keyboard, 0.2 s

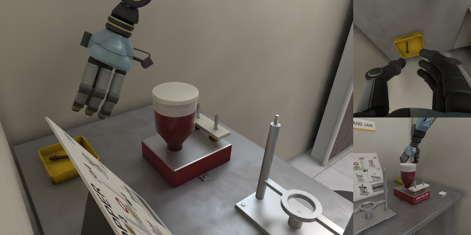R -201 301 595, -41 89 -19, 29 -7 -95, 32, tips 0 -28 176, 30 26 178, 0 27 178, -30 26 178. Camera 1268, 1 50 87, 100 -1 0

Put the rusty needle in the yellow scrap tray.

> d15 r17 w2
